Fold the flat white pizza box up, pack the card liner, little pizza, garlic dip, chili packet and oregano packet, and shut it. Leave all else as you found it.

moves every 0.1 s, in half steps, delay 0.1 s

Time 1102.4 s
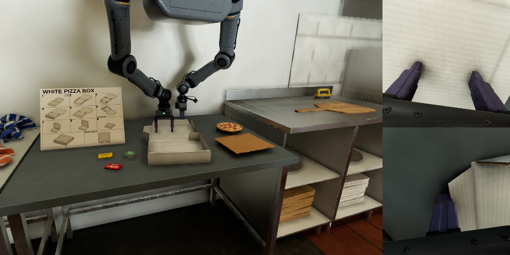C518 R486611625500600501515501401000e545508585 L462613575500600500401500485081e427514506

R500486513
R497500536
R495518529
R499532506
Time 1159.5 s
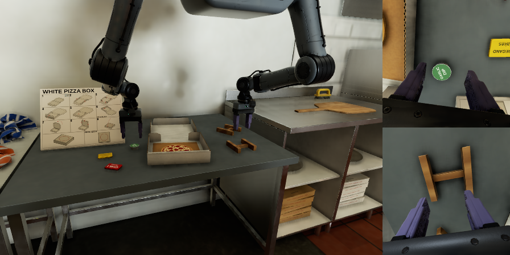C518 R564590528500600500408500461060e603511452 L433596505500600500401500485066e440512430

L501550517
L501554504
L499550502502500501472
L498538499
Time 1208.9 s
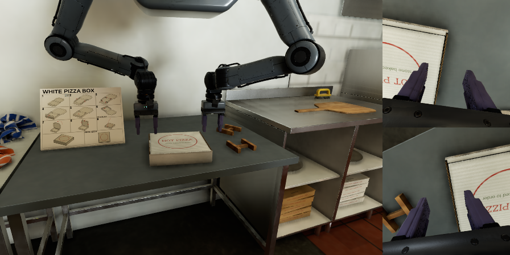C518 R524582495500600500402500482060e586502436 L455582482500600500402500483060e380495480

done
